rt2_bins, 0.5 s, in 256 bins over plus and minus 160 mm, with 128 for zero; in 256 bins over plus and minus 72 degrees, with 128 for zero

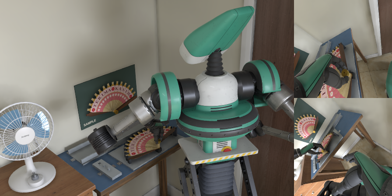R 180 -84 108, -17 96 -23, 85 2 -53, 96, tips 15 -12 123, 21 106 124, 4 106 125, -13 107 122, -28 104 102. L 342 174 74, -1 0 -100, -81 59 1, 17, tips 16 -29 124, 24 -63 125, 6 -59 124, -10 -43 56, -22 -42 51. Base. Camera -1118 473 1015, 89 -16 -42, -20 -98 -6

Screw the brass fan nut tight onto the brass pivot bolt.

0 128 128 128 128 128 128 0 128 128 128 128 128 128 128 128 128 128 128 128 128 128 128 128 128 128 128 128 62 249 127 128 128 128 128 128 128 128 129 128 128 128 128 128 128 128 128 128
